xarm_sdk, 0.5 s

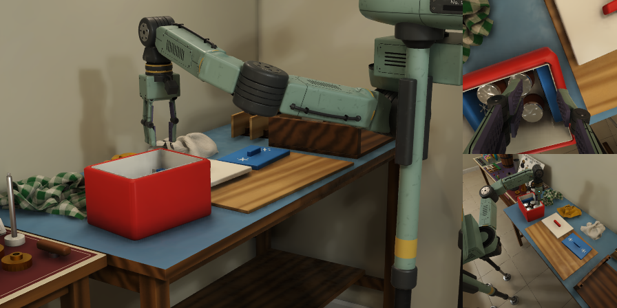R 678 304 179, 0 1 -100, -31 -95 0, 43. Base. Camera -694 1450 596, 68 -69 -25, -71 -70 -2
arm.set_servo_cartesian([678.0, 304.0, 178.6, -179.7, 0.3, -17.8])
arm.set_gripper_position(304)
base.move(0.0, 0.0, 0.0)

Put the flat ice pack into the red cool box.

arm.set_servo_cartesian([707.9, 185.3, 176.5, -180.0, 0.1, -35.1])
base.move(-0.2, -0.1, 0.0)
